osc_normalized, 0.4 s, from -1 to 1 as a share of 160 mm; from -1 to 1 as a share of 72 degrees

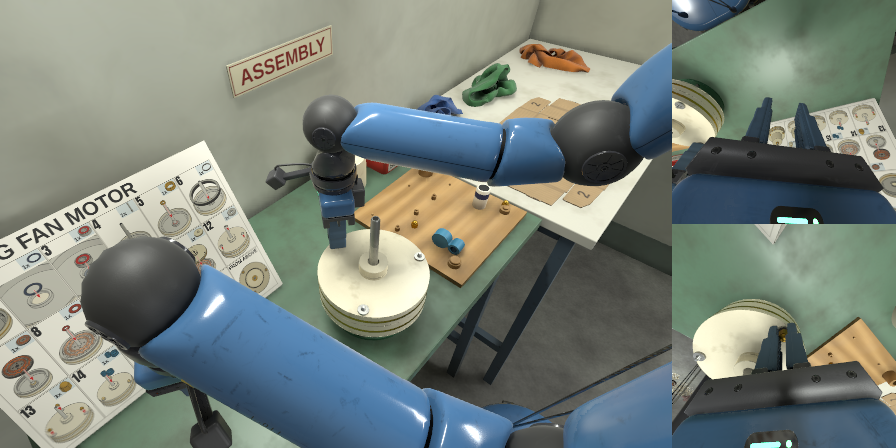R 535 49 120, 0 -1 -100, 79 -61 1, 12. L 440 340 176, 13 -7 -99, 50 87 0, 34. Base. Camera 198 372 618, 51 -49 -71, -72 -70 -3

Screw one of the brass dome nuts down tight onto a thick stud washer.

[0.000, 0.000, 0.000, -0.001, 0.003, -0.001, 0.42, 0.000, 0.000, 0.000, 0.000, 0.000, 0.000, 0.28, 0.000, 0.000, 0.000]
